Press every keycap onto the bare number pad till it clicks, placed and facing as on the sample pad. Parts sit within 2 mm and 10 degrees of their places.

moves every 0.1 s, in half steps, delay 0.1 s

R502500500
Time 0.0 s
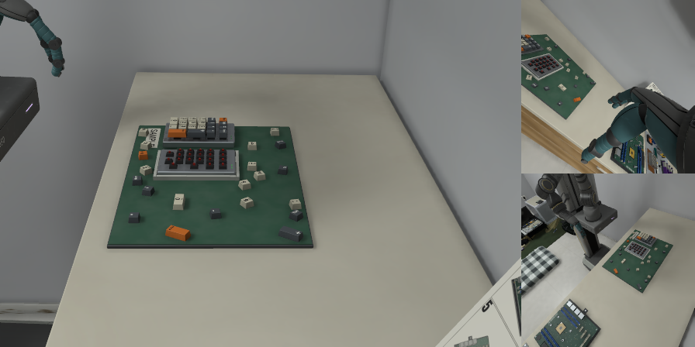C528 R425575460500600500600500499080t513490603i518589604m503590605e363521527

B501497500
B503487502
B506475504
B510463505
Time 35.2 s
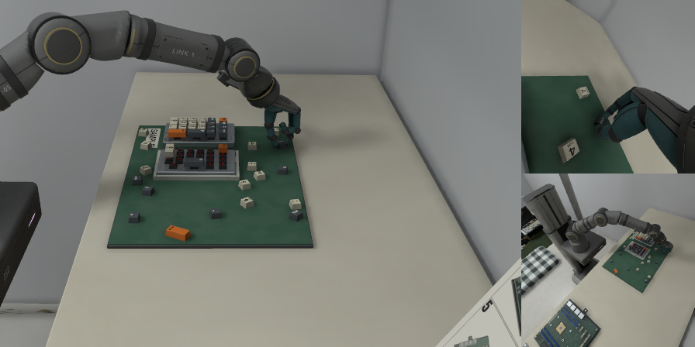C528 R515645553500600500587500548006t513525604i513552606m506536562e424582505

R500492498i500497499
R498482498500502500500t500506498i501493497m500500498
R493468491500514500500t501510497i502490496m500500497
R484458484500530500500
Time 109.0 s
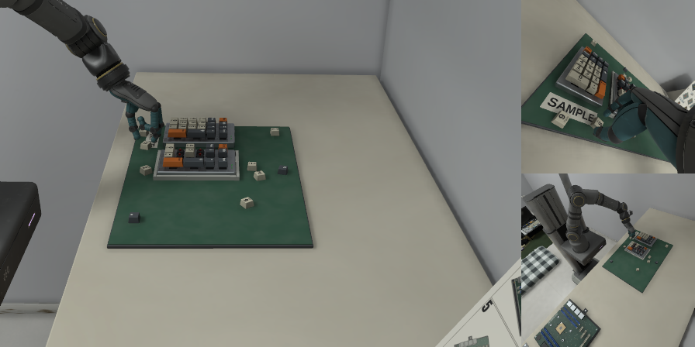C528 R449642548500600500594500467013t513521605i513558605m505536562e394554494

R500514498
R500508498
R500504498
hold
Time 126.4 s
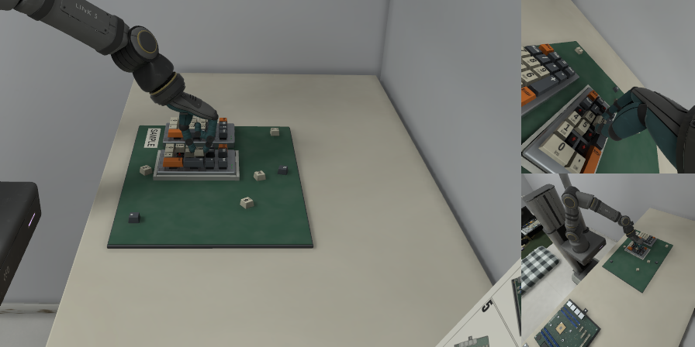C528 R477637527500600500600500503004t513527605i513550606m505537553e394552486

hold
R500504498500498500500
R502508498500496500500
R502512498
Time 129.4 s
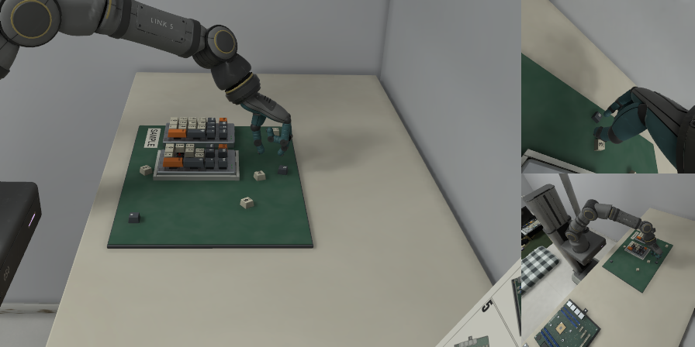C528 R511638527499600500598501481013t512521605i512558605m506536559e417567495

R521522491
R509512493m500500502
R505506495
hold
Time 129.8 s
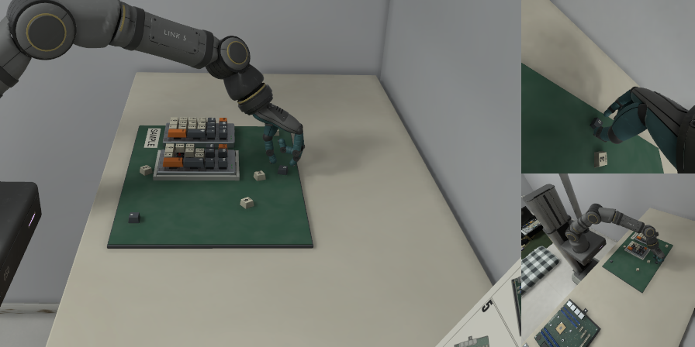C528 R515642526499600500598500479013t512521605i512558605m506536561e422572496

hold
hold
R500506500
R498514500
R498516500
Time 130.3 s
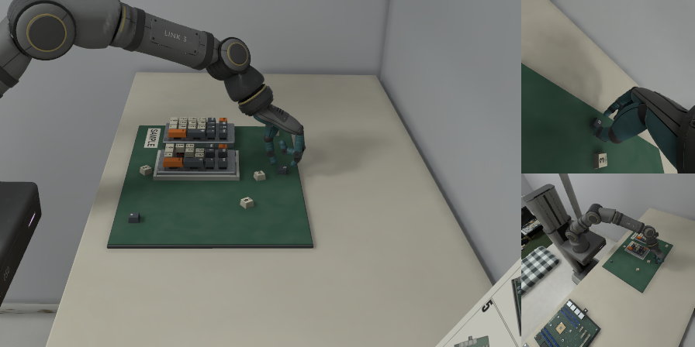C528 R516642526500600500598500479013t512521605i512558605m506536562e422572496

R500514498
R500510498
hold
hold
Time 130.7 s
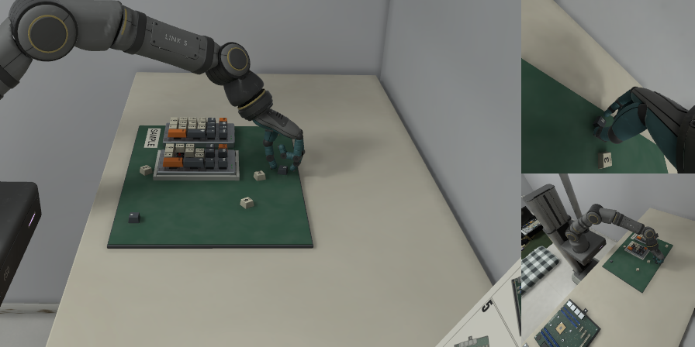C528 R515644526500600500598500479013t512521605i512558605m506536562e422573497

hold
hold
Rt500506500i500495500
hold
hold
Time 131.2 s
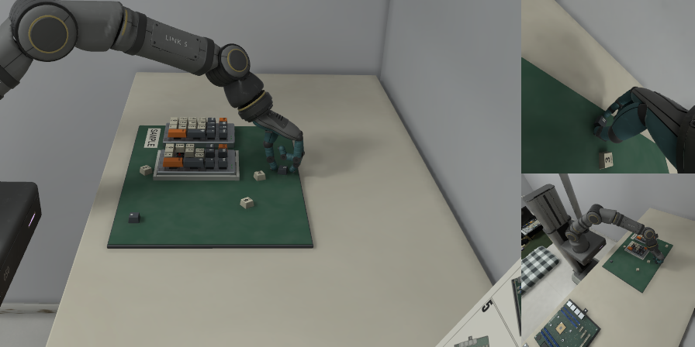C528 R515645526500600500598500479010t512524605i512556605m506536562e422573497

Rt500505500i500495500
Rt500505500i500495500
R500498498t500501500i500499500
R500490498t501505498i501496498
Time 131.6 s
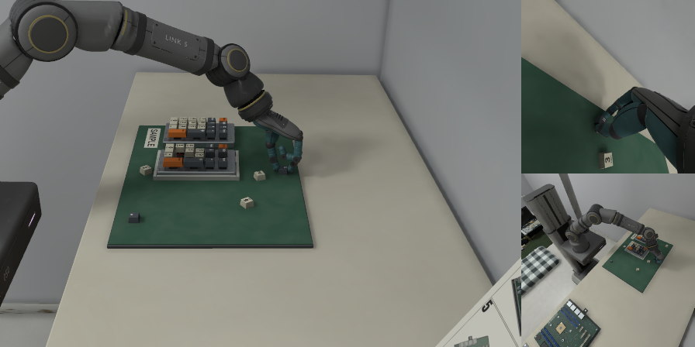C528 R515645526500600500598500479004t512527605i513553606m506536562e422573497

R494480499t501509497i501492497m500500498
R470452500502492498500t501512496i502489496m500500497
R437432503502484500500
R400436504500474500500m500500497
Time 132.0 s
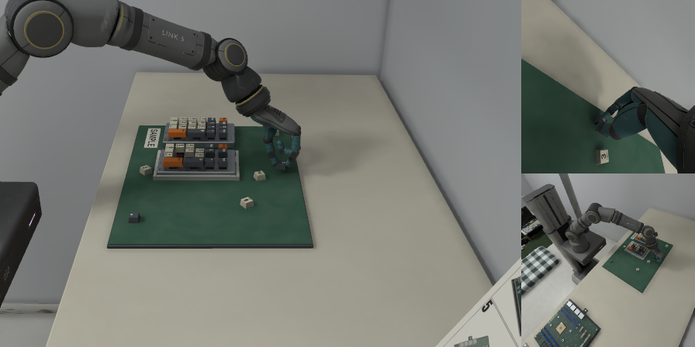C528 R513641526500600500598500481003t513529604i513552605m506536560e421571496

R374460506500470500500m500500497
R370486508500468500500
R384502506500472502500
R421512503500480502500m500500497
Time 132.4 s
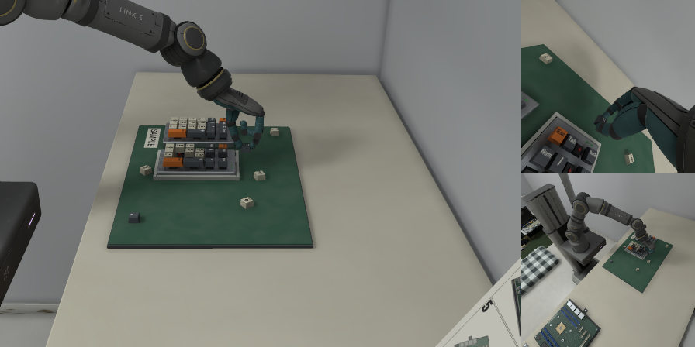C528 R495634527501600500600499496003t513529604i513552605m506536557e407558491

R456516500
R482516499
Rm500501498
hold
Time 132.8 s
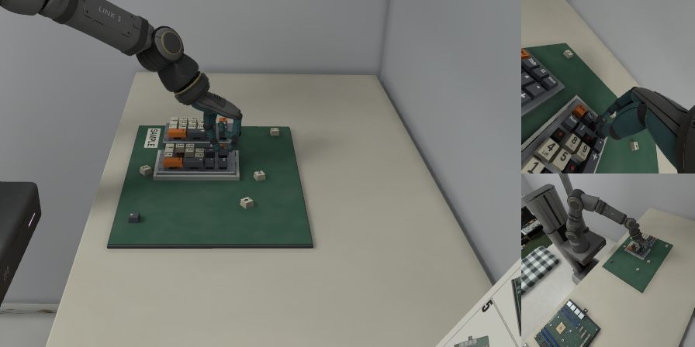C528 R488637528501600500600499503003t513529604i513552605m506536555e401555488

R500502498
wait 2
R500506498500496500500
R498510498500494500500
R498512498500494500500
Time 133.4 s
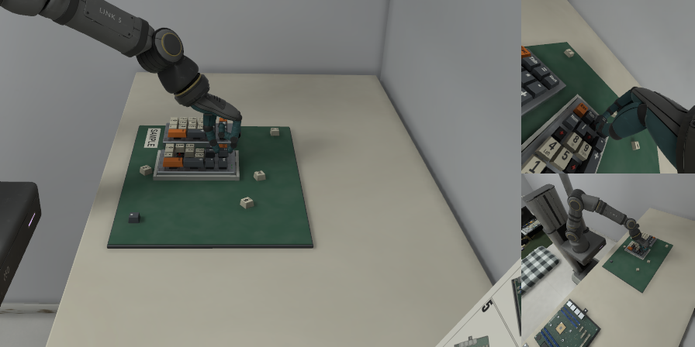C528 R487637528500600500600500503003t513529604i513552605m506537553e401555488

R500512498
R500512498
R500514498
R500516498
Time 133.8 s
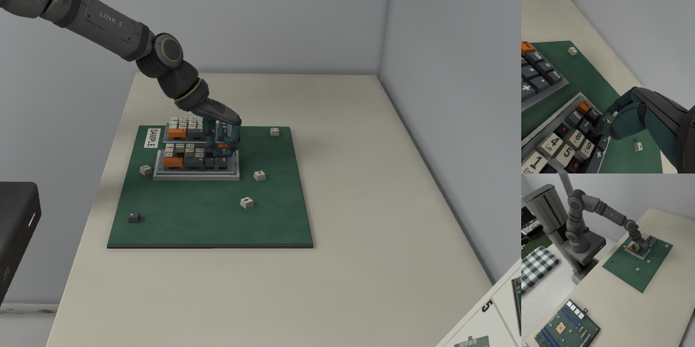C528 R487639528500600500600500506003t513529604i513552605m506537553e401555488

R500518498
R500518498
R500518498
hold
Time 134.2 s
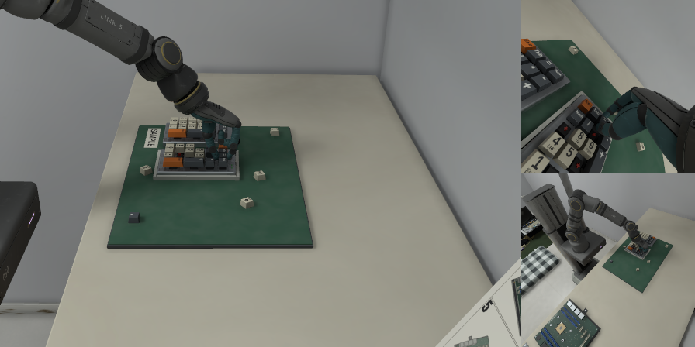C528 R487641528501600500600499506003t513528604i513552605m506537553e402555489

hold
hold
hold
R500504498t501506499i501495499
R500494498t500501500i500499500
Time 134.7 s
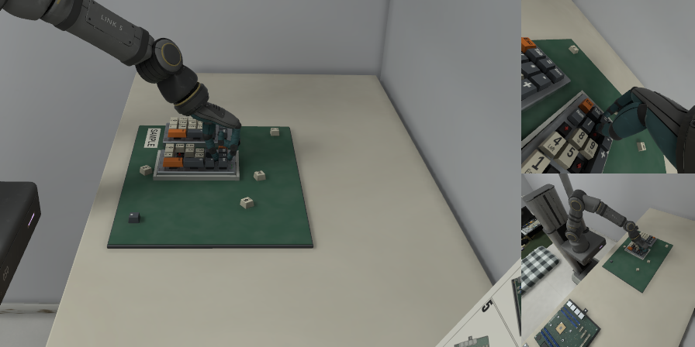C528 R487641528501600500600499506004t513528604i513552605m506537553e402555489

R500490498t500499500i500501500
R500488498t500498500i500501500
R500476498t500498500i500502500
R506466497500496500500t500497500i500503500
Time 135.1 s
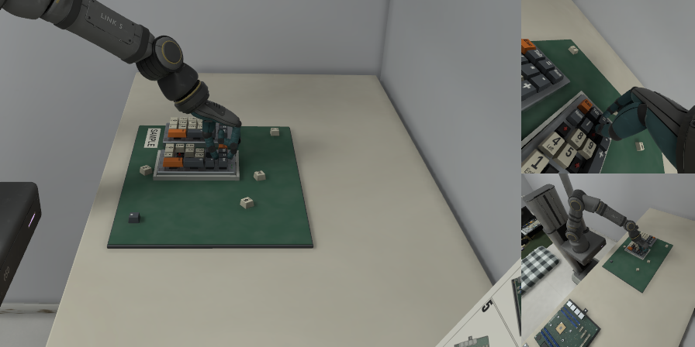C528 R487640528500600500600500506007t512526605i513554605m506537553e402555489

R530470486500480500500t500497500
R560482472500462502500t500496500m500499504
R584494459500450502500m500499506
R593502455500446500500m500499506
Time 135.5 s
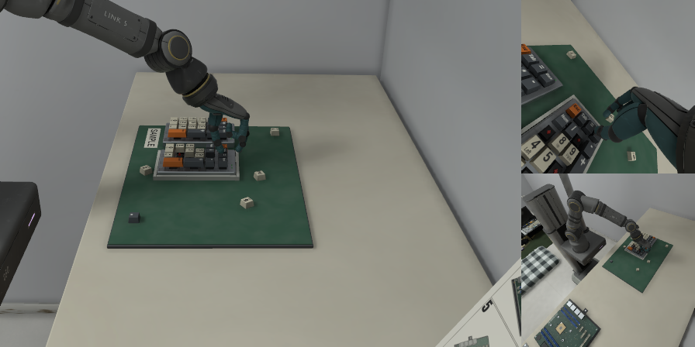C528 R492636526499600499598501517011t512523605i513556605m506537555e403555486

R572514464502460498500m499500505
R544526476m499500504
R522530489502490498500m500500502
R515526494m500500501
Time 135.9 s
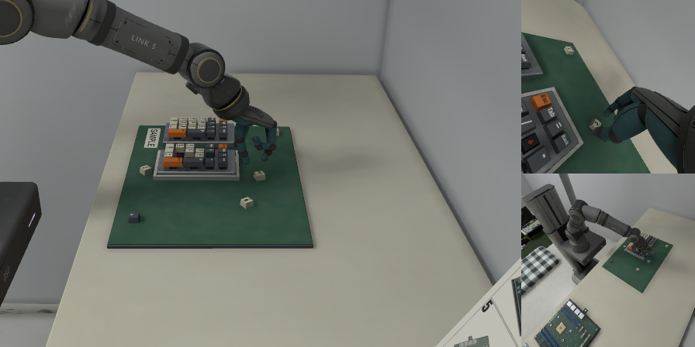C528 R503639521499600500593501537012t512522605i513557605m505536561e414560479

R511518495
R508512497
hold
hold
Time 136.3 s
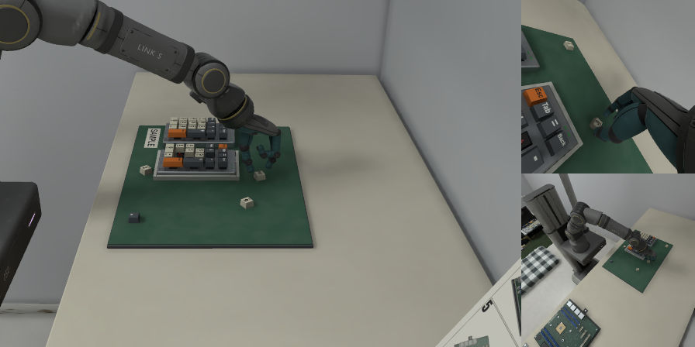C528 R505642520500600500592500538012t512522605i513557605m505536562e416562478

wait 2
R500508498
R500516498
R500518498
R500514498
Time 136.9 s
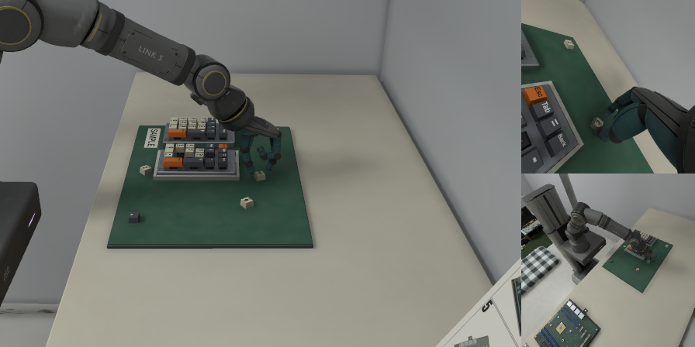C528 R505643520500600500592500538012t512522605i513557605m505536562e417563478

R500508498
hold
hold
hold
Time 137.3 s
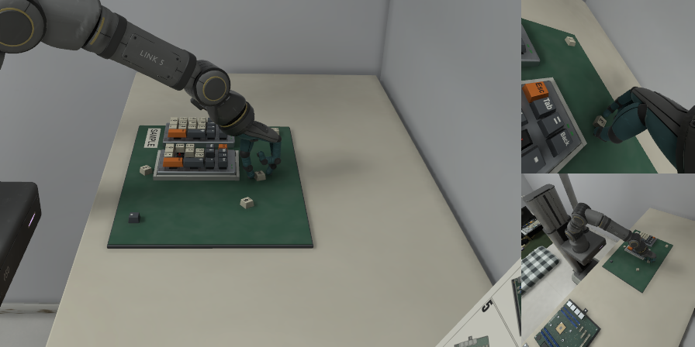C528 R505645520500600500592500538012t512522605i513557605m505536562e417563478

R500500500500498500500t500504500i499498500
Rt500506500i499496500
Ri500496500
Rt500506500i500495500
Rt500506500i500495500
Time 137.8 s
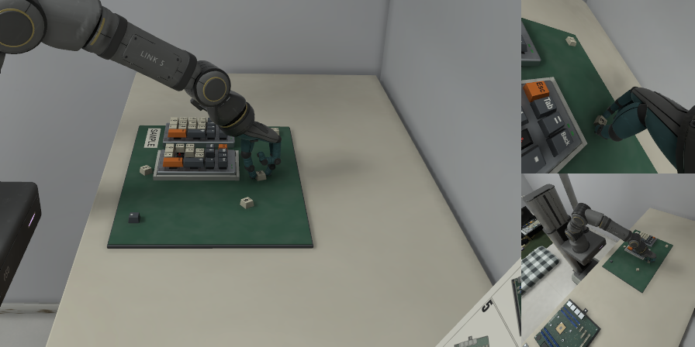C528 R505645520500600500592500539006t512526605i513554605m505536562e418563478

R500498498t500502500i500499500
R500492498t501505498i501495498
R498480500500504500500t501509496i501491497m500500498
R488454502500518500500t502511495i502489496m500500497
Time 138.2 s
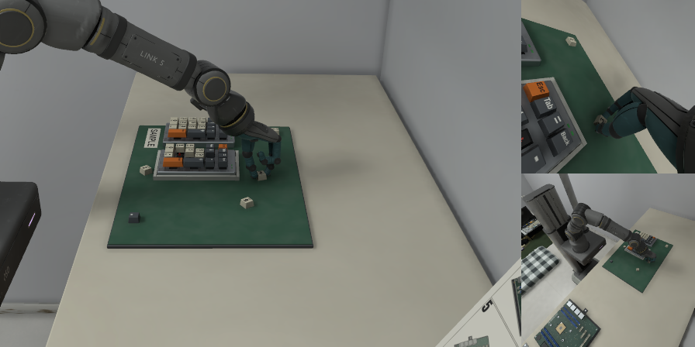C528 R505645520500600500592500539004t512528605i513553606m505536562e417563478

R473432504500538500500t501511496e447464531
R450438509500568500500t501511497m500500497
R434458511500596502500m500500497
R419476515500620500500
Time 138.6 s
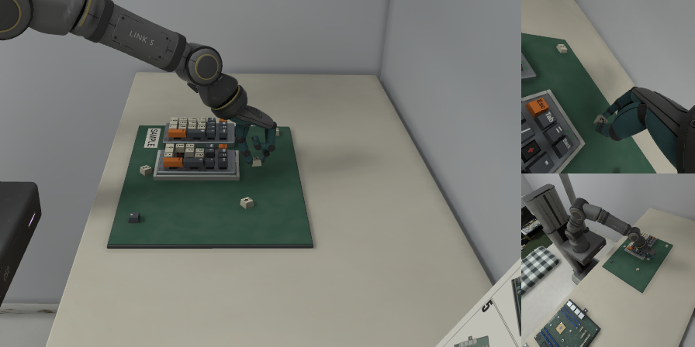C528 R501637521499600500597501523003t513529604i513551605m505536559e411559482

R411486514498636498500
R407490515499648496500m500500497
R403494515497652495500
R401498516496652497500
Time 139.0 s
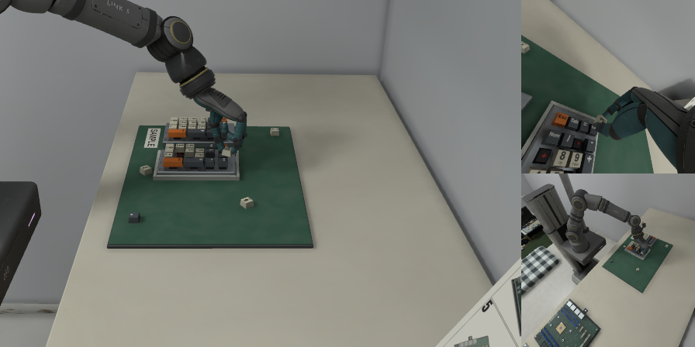C528 R488634523498600501590502457003t513529604i513552605m505536556e402557494

R399502516496650499500
R411504516496630501500m500501499
R430506512498602502500
R454510508498566502500
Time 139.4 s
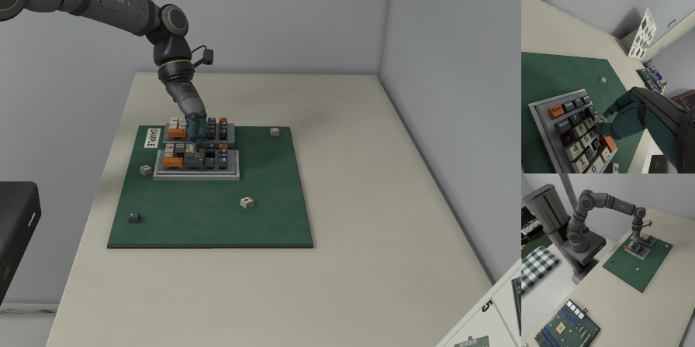C528 R473634526501600501532501405003t513529604i513552605m505537554e403561503

R475514505
R490514501
R496512499
R498508498500502502500
